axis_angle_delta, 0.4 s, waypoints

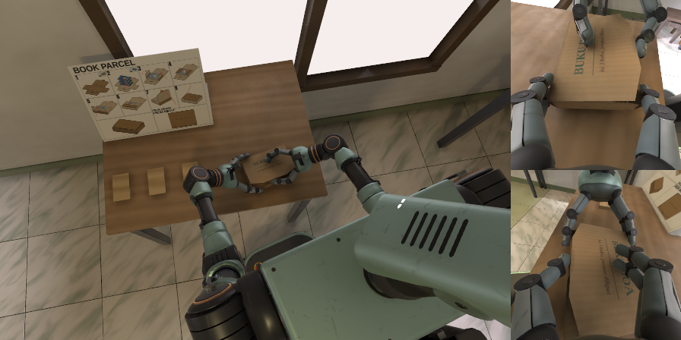R 423 -39 61, 19 86 -48, 98 -11 19, 63, tips 0 -46 146, 12 36 147, -12 33 146. L 446 30 32, -2 -80 -60, -100 4 -1, 121, tips 0 70 146, 12 -67 148, -12 -69 147. Base. Camera 116 178 1151, 29 -14 -95, -40 -92 2

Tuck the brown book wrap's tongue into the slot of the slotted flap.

right position: -0.2 -1.5 -0.8; rotation: -0.81 0.52 -0.29 0.9; gripper: 5.2; thumb: 0.0 0.7 0.0; index: 0.0 -0.1 0.0; middle: 0.0 0.1 0.0
left position: 0.0 0.1 -0.1; rotation: 0.24 -0.73 -0.64 0.4; gripper: 10.7; thumb: 0.0 -0.7 0.2; index: 0.0 1.4 0.3; middle: 0.0 0.8 0.2
base: 0.0 0.0 0.0
